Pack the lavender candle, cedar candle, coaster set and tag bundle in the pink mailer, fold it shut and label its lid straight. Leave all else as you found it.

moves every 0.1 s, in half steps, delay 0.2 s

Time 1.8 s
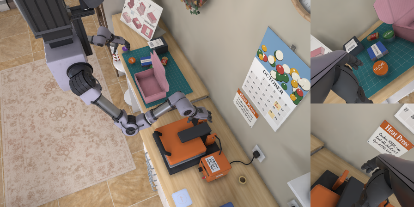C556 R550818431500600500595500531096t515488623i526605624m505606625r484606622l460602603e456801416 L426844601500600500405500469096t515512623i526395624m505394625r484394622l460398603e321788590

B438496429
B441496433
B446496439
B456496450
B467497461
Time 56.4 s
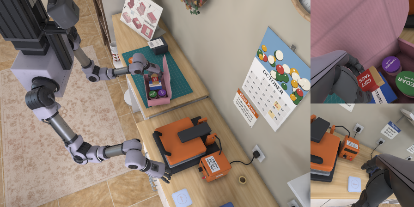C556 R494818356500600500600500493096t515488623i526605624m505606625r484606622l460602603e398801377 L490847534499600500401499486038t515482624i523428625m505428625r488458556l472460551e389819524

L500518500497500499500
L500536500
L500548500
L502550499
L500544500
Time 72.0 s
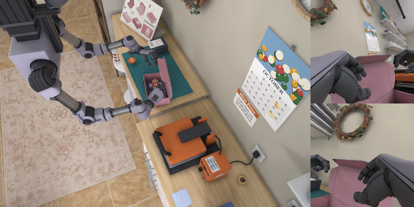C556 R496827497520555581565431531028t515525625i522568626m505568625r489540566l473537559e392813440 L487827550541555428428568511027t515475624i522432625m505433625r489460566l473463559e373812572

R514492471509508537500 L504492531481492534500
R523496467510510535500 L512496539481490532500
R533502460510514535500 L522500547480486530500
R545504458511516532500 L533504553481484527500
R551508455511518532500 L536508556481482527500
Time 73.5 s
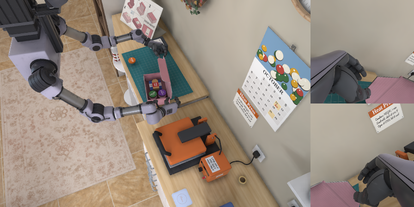C556 R518830479509540591600500490028t515525625i522568626m505569625r489540566l473537559e407804438 L503831574534540415407499463028t515475624i522432625m505432625r489460566l473463559e388801579

hold
R500500500
R498500501t500503500i500497500m500498500 L501500497t500498500i500502500m500502500
R496502512504502500500t500507500i499494500m500495500 L504502488497500499500t500495500i500505500m500505500
R495504524508502499500i499494500m500495500 L505502474494500496500m500505500
R492504534511502500500t500506500i499494500m500495500 L507502465491498495500t500496500i500505500m500505500
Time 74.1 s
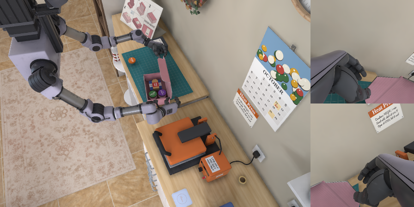C556 R518830479509541591600500490027t515526625i522567626m505568625r489540566l473537559e407804438 L503831574534540415407499462027t515474624i522432625m505432625r489460566l473463559e387802579

R493504535513504499500t500506500i499494500m500495500 L507502460490498496500t500496500i500505500m500505500
R495502530510506498500t500506500i499493500m500495500 L506502467490496496500t500496500i500505500m500505500
R494502522508506499500t500506500i499493500m500495500 L502502478491492495500t500496500i499505500m500505500
R496502510506508500500t500506500i499493500m500495500 L498500490494490496500t500496500i499505500m500505500
R496502502504512500500t500506499m500495500 L498500494497490497500t500496500i499506500m500505500
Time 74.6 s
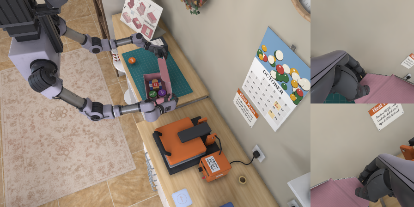C556 R516831487512532594599500487008t515536625i521557626m505560625r489540566l473537559e405806443 L505831566537532413408500461012t515467624i522440625m505441625r489460566l473463559e388803574

R496502502504512498500t500502499i500497499m500494500 L497502499497488499500t500496500i499506500m500506500
R496502502504512498500t501504498i500495498m500499499 L497502499497488499500t500496500
R496502502504512498500t502514495i499491497m500496497r500500499l500500499 L497502497495488498500t500495498i500503498m500503498
R494502502506512500500t503524491i499487495m500492495r500500497l500500497 L496502495495488498500t502486495i499507497m500506496r500500498l500499498
R491502504506514500500t504529488i499484494m500489494 L493502494495486498500t503477490i499511495m500510493r500500497l500500497
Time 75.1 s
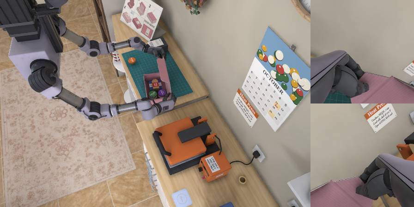C556 R516831488520528594598500479001t515538625i521553626m505555626r489540566l473537559e400809445 L505831564545528416412500453001t515463625i521447626m505446626r489460566l473463559e383807570

R487502505507514497500i499484493m500489494r500500497l500500497 L489500494494486496500t503476489i499512494m500512493
R483502507507514497500t504527488i499483493r500500497l500500498 L485502489493486494500i499513494m500513493r500500497l500500498
R482502509507512497500l500500498 L485502485493488494500r500500497l500500498
R480502515507510497500r500500497l500500498 L485502480494492496500t504478491l500500498
R480502519507508497500 L486500476494494496500t504479491r500500497l500500498
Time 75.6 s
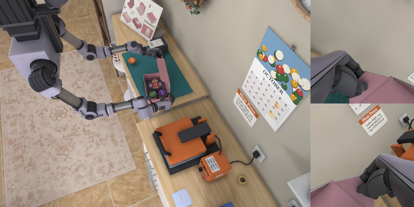C556 R513831488533522592594500466000t514541624i521553626m505554625r489540562l473538555e393813449 L503831563557522421419501442000t514460623i521448625m505447625r489460563l473463556e377811565

R479500524507504497500t505525488r500501497l500501498 L485500469492496497500
R480500525506502498500 L487500469492496497500i499514494m500512494r500499497l500499498
R482502525506502498500i498481492m500491496r500501498l500501498 L490500472494498496500t503477490m500510495l500499498
R486502523506502500500 L491502473
R492500518t504528488i499483493m500493498r500501499l500501499 L497500477497502499500r500499499l500499499
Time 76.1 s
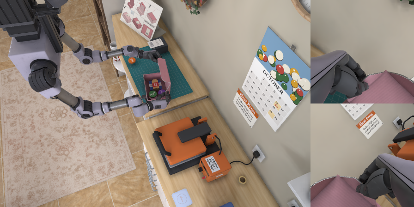C556 R508831491539517590592500460000t515541625i521554627m505553623r488541557l473538553e386816452 L499831560563517424423500436000t515461624i521448625m505449624r488459558l473462553e371815560

R496500517 L501500480
Rm500490496r500501499l500501499
Lr500499499l500499499
Rt502521492i499486495m500492497 Lt502481493i499510496m500509497
R496500517t501508498i500495499m500497499 L499500481497502499500t501494498i500504499m500503499
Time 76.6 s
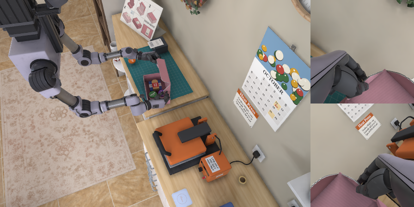C556 R507831492542515589590500457000t515540625i521554627m505554624r488542556l472540551e383817454 L497831558565515425424501435000t515461624i521448625m505448624r488458556l472461552e369816558

R494500518502492499500t500500499i500501500m500501500r500500501l500500501 L495500478t500501500i500499500m500499500r500501501l500501501
R492502516t500500499 L490502476498502501500
R493502514500492500500t500501499 L489502479498502501500i500500499
R492502512i500500499m500501500 L490502480t500498499i500501499m500501499
R495502513t500501499i500502499m500502500 L494502481t500499499i500500499m500500499
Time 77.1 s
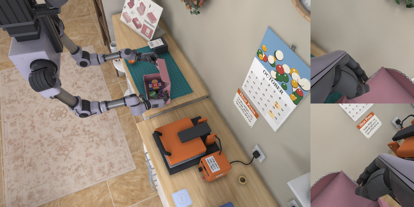C556 R505831493541514590591500459007t515535625i521557627m505556624r488543556l472540551e382817454 L496831556566514426425501434007t515466625i521444626m505444625r488458557l473461552e367816556

R496500517501496502500t500498499i501509500m500507500r500499503l500499502 L499502481500502500500t500502499i501495499m500497499r500501503l500501502
R498500516t500497498i501508498m500510500r500498506l500498505 L501502482i501495499m500496500r500501505l500501505
R498500516m500509501r500498506l501498505 L501502482t500501499i500496499m500496500r500502506
R499500513t500499500i500502498m500503501r500499505l500499505 L502502484r500501505l500500505
R499500513i500499499m500498501r500499504 L503502486t500498499i500499499r500500505
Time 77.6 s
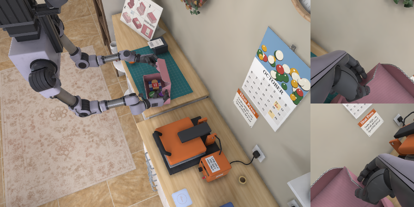C556 R504831496538514591592500461018t515532624i522565625m505565624r489541561l473538555e381817455 L495831553566514426425501434017t515470624i522437625m505438625r489459560l473462555e366817552

R500500511i500497499m500496500r500500503l500500502 L504500488t500491498i500504499m500503499r500500502
Rt500501500i500496500m500496500 Li500505499m500504499r500500499l500500499
Rt500501500i500502501m500498500l500500501 Lt501490498i499506499m500505499r500500497l500500498
Rt500501500i500499501m500496500 Lt501490498i499507499l500500498
Ri500497501 Lt501489497i499508499m500507498r500499498l500500498
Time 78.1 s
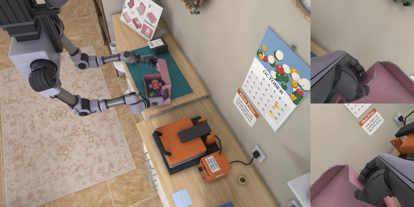C556 R504831497538514591592500461021t515530625i522566625m505565626r489540566l473538559e381817457 L495831551566514426425501434019t515468624i522433625m505435625r489460564l473462558e366817551

Lt501494499i499506499m500505499r500499498
Rt501508498i500498499m500496498
Rt502516495i500494497m500494497r500500497l500500498
Rt502518494i499492497m500494497
R502500504t501513496i499493498m500497498r500500497l500500497
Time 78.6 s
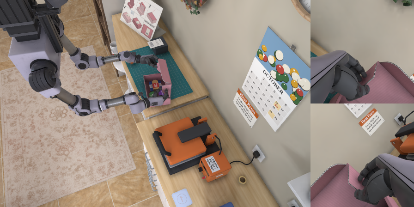C556 R503831497538514591592500461018t515531625i522566626m505561625r489540566l473538559e381817457 L495831551566514426425501434017t515467624i522434626m505436625r488459561l473462556e366817551

Rt500504499i500497499m500501500r500500497
Rt500497502i500501501l500500498
Rt499495502i500502501m500502502r500500497l500500498 Ll500499499
Ri500501501r500501498
R499500498t500492501i500504501m500505501r500501500l500501500 L500502496t500501499i500500499m500499499r500500501l500500501
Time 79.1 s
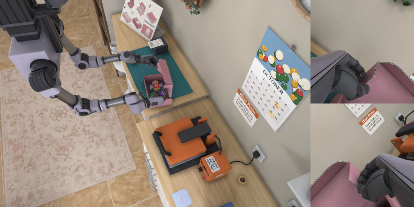C556 R504831498538514591592500462002t516543622i522561624m505558623r489540561l473538556e381817457 L495831551566514426425501434015t515466624i522435625m505436625r488459561l473462556e366817551

R498500494t500484502i501510501m500512501r500500504l500500503 L498502494t500510500i501493500m500492500r500501503l500501503
R496500491497498499500t500479502i501514501m500516501r500499506l500500505 L495500493499504503500t500516500i501489500m500488500r500501505l500501504
R495500489497496499500i501513501r500499505 L492500497502506504500i501490501m500489501
R495500487494488502500i501509500l500500502 L493500503504514505500i501493500m500492500
R496498484491480504500i501506500m500502500 L493498509507520506500m500497500
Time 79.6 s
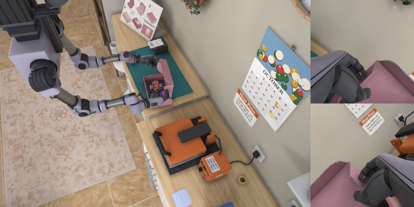C556 R503831496537515592593500462035t515523624i523572625m505572625r489540564l473538559e381817456 L494831550564514425424500435036t515478624i523426625m505427625r489460565l473462558e366817550

R499496483486474503500i500503500 L495496515511526506500
R502494480484472502500i500501500 L495494519514530507500m500501500
R506492478483470501500i500497500 L499490524518530506500i500501500
R510490476480468499500 L503490527520532507500i500502500m500501500
R511490474478468500500i500496500 L504490526520532507500i500503500
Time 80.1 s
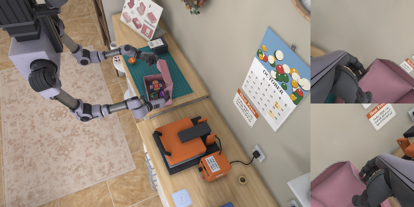C556 R502831493521524595598499479046t515518625i523580625m505577625r489540566l473538560e386816447 L492831552549523416414500450046t515482624i523421625m505423625r489460566l473462559e368816560

R512490476477468501500 L505488528522532506500
R512490476477468501500 L504490526522532506500
R514488477477468501500 L507490527522532506500
R519488479478468498500i500501500 L513488525522532506500
R528488484478472498500i500501500 L521488524520528507500
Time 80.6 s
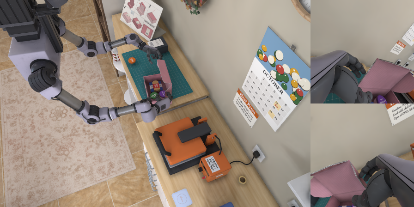C556 R503829486491544590599498511044t515518625i523576625m505576625r489540566l473538560e400809438 L491829559519543412402501479044t515482624i523423625m505423625r489460566l473462559e378809573

R545488494480478498500 L543486519519522505500
R560486503483484496500 L560486514518516501500
R557486518486490497500 L561486501515510500500
R541490526488494498500 L546490485512506502500
R514498540493496499500 L526498468507504501500
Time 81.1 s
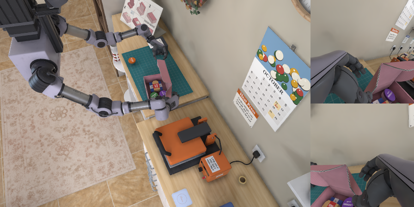C556 R514826484475558577595499531044t515518625i523577625m505576625r489540566l473538560e420792440 L501826565500558419400500500044t515482624i523423625m505423625r489460566l473462559e398793578

R498498546 L511498454
R484502545 L497502451
R479502539 L491502458
R481500534 L493502462t500500501
R480502530t500499500 L490502465501500497500t500500501
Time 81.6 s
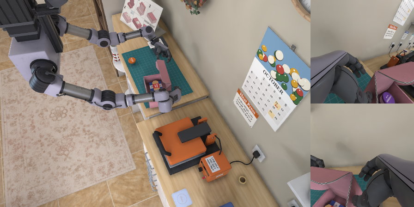C556 R515826494473562574594500534044t515518625i523577625m505576625r489540566l473538560e426786448 L505826556498561421400499502044t515483624i523423625m505423625r489460566l473462559e405786572

R475504519500500496500 L482502473500500496500
R467504514501500493500t501499500 L471506477500498494500
R458510504502500490500 L462510481501498491500t502500500
R457512500503500486500t502500500 L459514484502500484500t503500500
R458516498504500479500 L459516489502500478500
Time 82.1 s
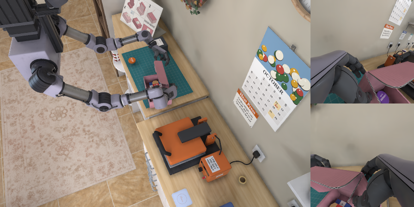C556 R509826499476562574594497534045t514517624i523577625m505576625r489540566l473538560e418795451 L501826549500562422400503502044t513483625i523423625m505423625r489460566l473462559e399795567

R458520498506500472500t502500500 L458520492502500473500
R459526495506500472500i500499500 L461524494504500472500
R464528496506500472500t502500500 L465524495504500472500
R468528496506500472500t502500500 L468526496503500471500
R468530496505500474500 L470528495504500472500
